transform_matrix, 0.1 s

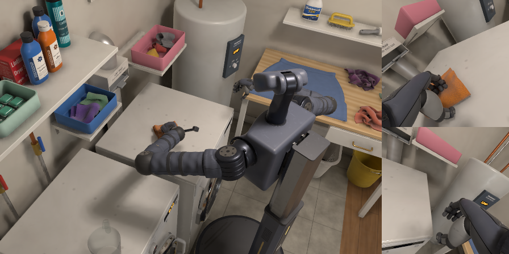R 459 -376 987, 22 11 -97, 97 -15 21, 42, tips 15 19 124, 21 75 125, 4 75 125, -13 76 122, -27 78 109. L 558 41 873, 19 -13 -97, -87 43 -22, 48, tips 15 -15 125, 21 -78 125, 4 -78 125, -13 -77 122, -27 -80 109. Base. Camera -346 933 2224, 46 -53 -71, -71 -70 6
right matrix: 0.127 0.966 0.225 0.459 0.982 -0.154 0.111 -0.376 0.142 0.207 -0.968 0.987; gripper: 0.042; thumb: 0.015 0.019 0.124; index: 0.021 0.075 0.125; middle: 0.004 0.075 0.125; ring: -0.013 0.076 0.122; little: -0.027 0.078 0.109
left matrix: -0.451 -0.873 0.186 0.558 -0.892 0.433 -0.130 0.041 0.033 -0.224 -0.974 0.873; gripper: 0.048; thumb: 0.015 -0.015 0.125; index: 0.021 -0.078 0.125; middle: 0.004 -0.078 0.125; ring: -0.013 -0.077 0.122; little: -0.027 -0.080 0.109
base: 0.000 0.000 0.000

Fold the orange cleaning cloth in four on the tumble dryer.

right matrix: 0.127 0.966 0.224 0.459 0.982 -0.155 0.111 -0.376 0.142 0.206 -0.968 0.986; thumb: 0.015 0.018 0.124; middle: 0.004 0.076 0.125
left matrix: -0.451 -0.870 0.196 0.561 -0.891 0.430 -0.142 0.040 0.040 -0.239 -0.970 0.871; gripper: 0.040; thumb: 0.015 -0.019 0.125; index: 0.021 -0.073 0.125; middle: 0.004 -0.074 0.125; ring: -0.013 -0.072 0.122; little: -0.027 -0.076 0.109
